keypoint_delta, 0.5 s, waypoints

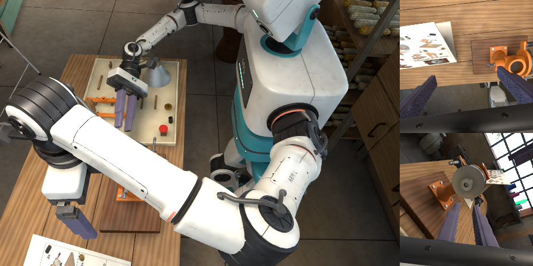R -185 678 520, 0 27 -96, -61 -76 -22, 26. L -169 524 224, 0 100 0, -6 0 100, 128. Base. Camera 835, 5 80 60, 100 -6 0

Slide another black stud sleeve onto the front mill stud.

R557462536501602585501615544 L500500499500499501500501501 B500500500
